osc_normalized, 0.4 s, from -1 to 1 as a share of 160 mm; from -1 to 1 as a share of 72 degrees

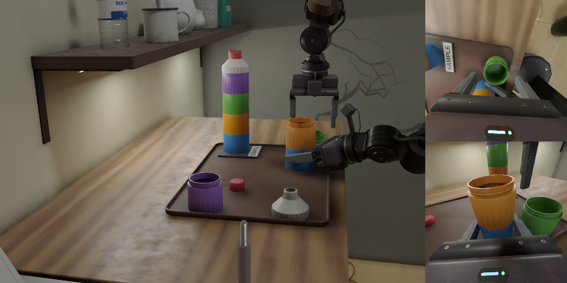R 497 59 36, 96 6 -28, 6 -100 0, 68. L 510 -33 95, 0 0 -100, -86 -51 0, 88. Base. Camera -54 1026 393, 62 -73 -28, -77 -64 -3

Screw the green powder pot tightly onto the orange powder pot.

[0.000, 0.000, 0.000, 0.000, 0.000, 0.000, -0.07, 0.002, 0.003, -0.051, 0.000, 0.000, 0.000, -0.60, 0.000, 0.000, 0.000]
